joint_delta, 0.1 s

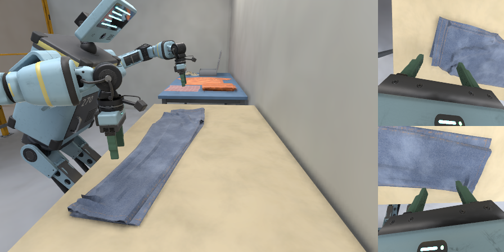R joints -27 97 64 110 96 -94 17, 426 -463 129, 0 2 -100, 17 -98 -1, 70. L joints -30 121 71 100 -80 87 -140, 535 353 193, 15 0 -99, 1 -100 0, 83. Torso joints 355. Base. Camera 686 -1017 405, -8 94 -34, 100 9 -1

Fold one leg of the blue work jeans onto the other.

R503479482430481503465496 B500500500
